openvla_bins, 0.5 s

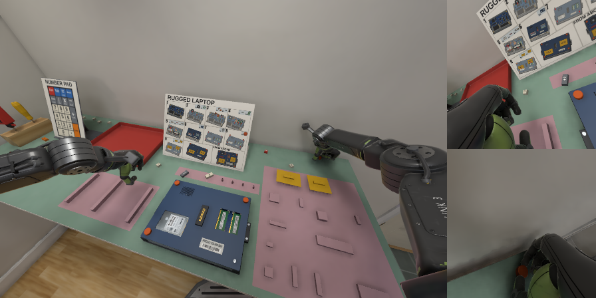R 485 52 758, -1 74 67, 92 -26 29, 7, tips 17 30 106, 18 62 107, 7 44 72, -10 40 64, -22 39 58. L -299 91 520, -1 75 66, 1 66 -75, 15, tips 17 -25 107, 18 -68 108, 6 -44 74, -10 -40 66, -21 -39 60. Base. Head 0 42. Camera 1322, 0 -74 -67

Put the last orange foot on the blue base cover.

128 127 128 128 128 128 8 129 129 129 129 126 128 128 128 125 128 129 125 129 129 126 128 128 128 128 128 128 42 128 128 128 128 128 128 128 128 128 128 128 128 128 128 128 128 128 128 128 128
